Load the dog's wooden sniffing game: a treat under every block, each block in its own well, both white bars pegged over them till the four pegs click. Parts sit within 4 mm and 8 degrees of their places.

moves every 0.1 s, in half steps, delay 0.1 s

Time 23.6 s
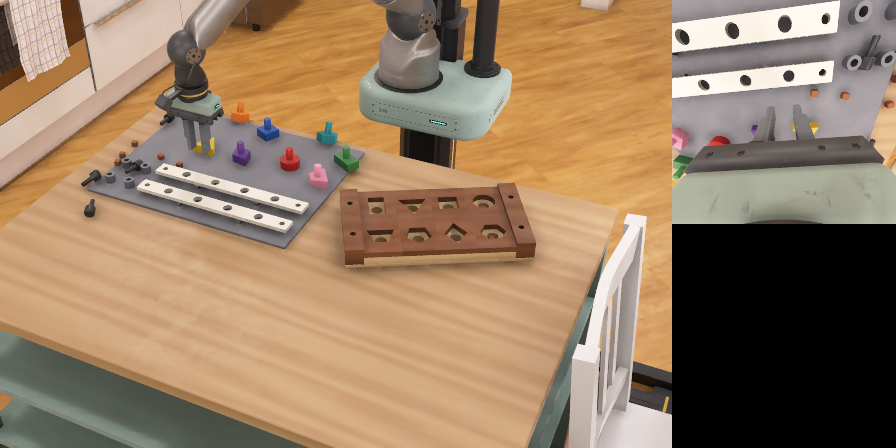C537 R419754664500600500411501546025e484645702

R458506518500504500500
R475504511
R490502504
hold
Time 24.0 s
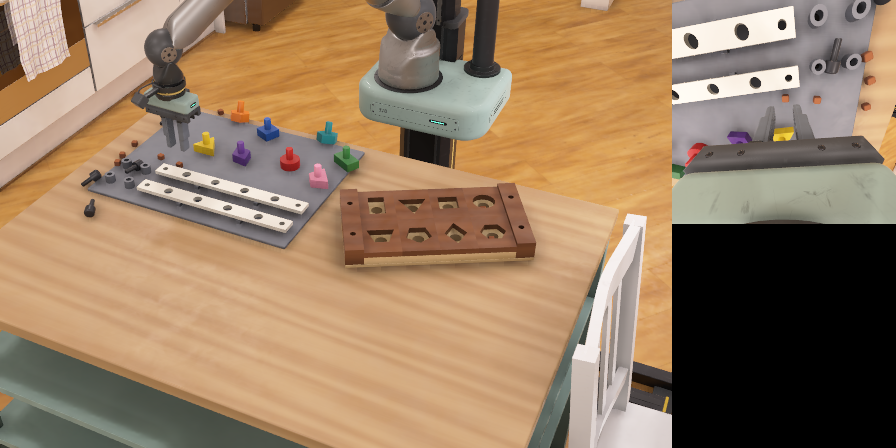C537 R409756669501600500413501549025e478650703

R500500500
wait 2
R500502500500502500500
R499506498
R500514497501504502500
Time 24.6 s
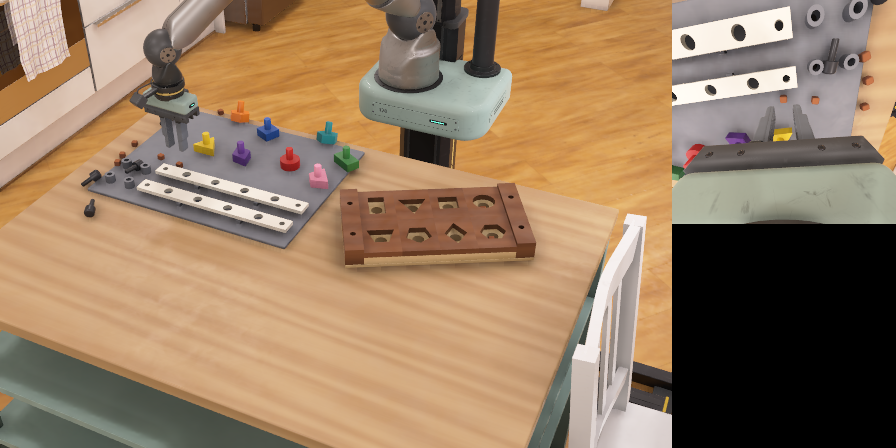C537 R408756669500600500413501550025e478650703

R500520497500506503500
R500528497
R500534500500502500500
R500534500
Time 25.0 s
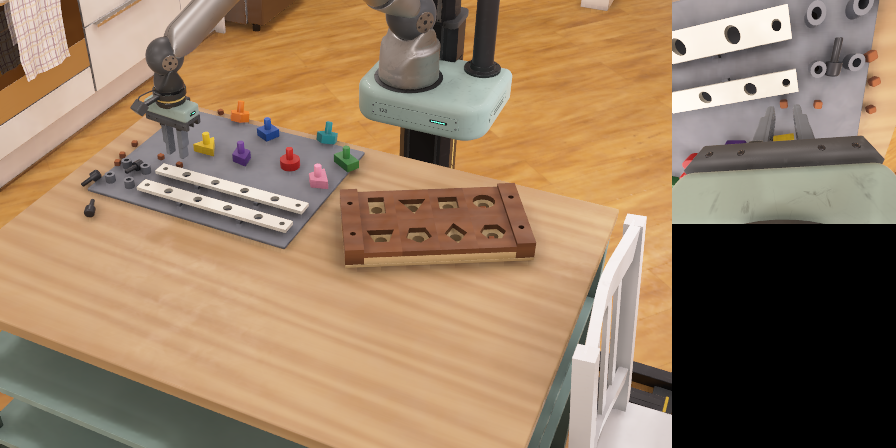C537 R408761668499600500415500552025e477652702

R500528500
R500520500
R500512500
hold
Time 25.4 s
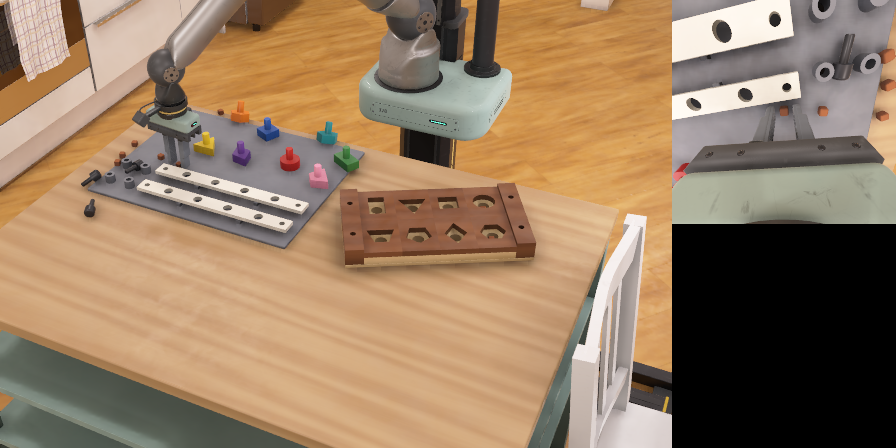C537 R408767668500600500415500553025e475655700

hold
R500500500500500500485
hold
hold
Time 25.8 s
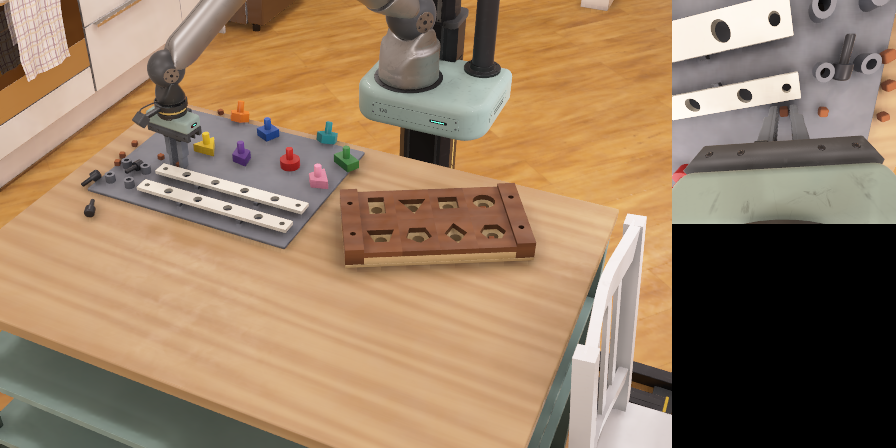C537 R408767668499600500415500553012e475655700

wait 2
R500496500500500500497
R500492500
R503482497
R509474495
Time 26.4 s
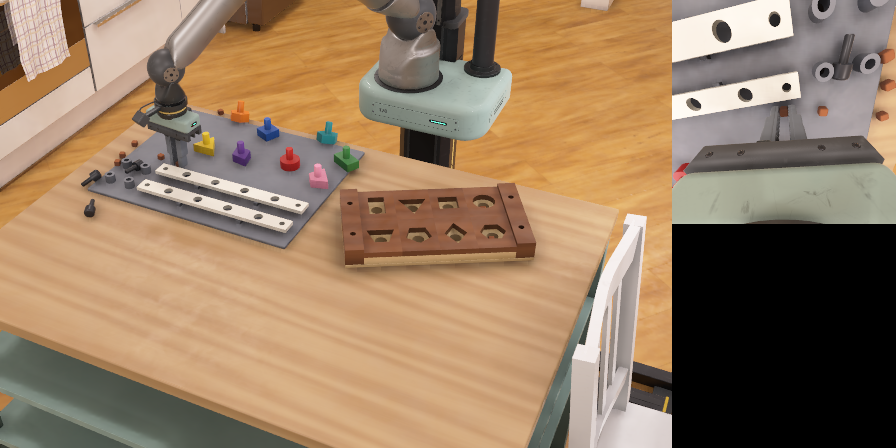C537 R408766668499600500415500553012e475655700

R524466487500496500500
R538460477500494500500
R556456464500492500500
R569458458500490500500
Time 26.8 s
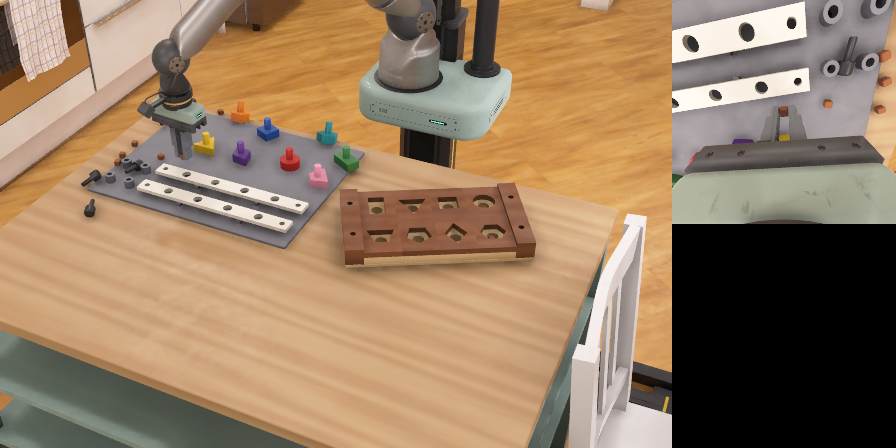C537 R413759665499600500414500551012e480649701

R580464451500490500500
R586472449500488500500
R589482446502488499500
R591490447502488499500
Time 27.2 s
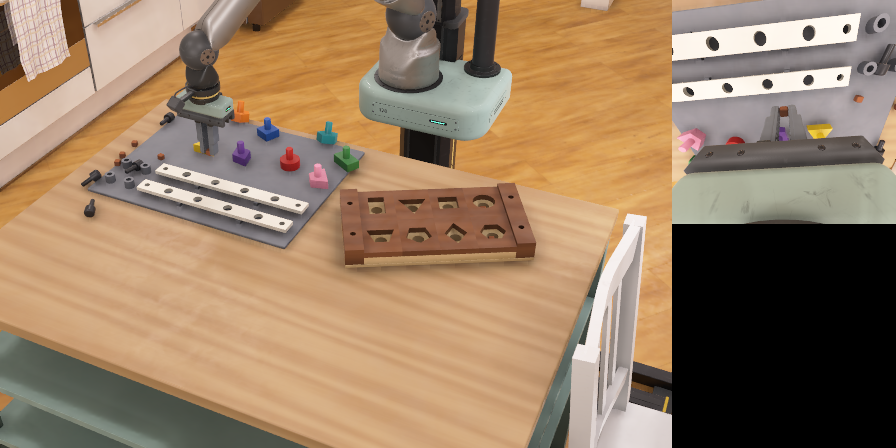C537 R430751655499600499410499544012e491641699

R593496445500488500500
R593498445500488500500
R592500444500486497500
R592502444500486500500
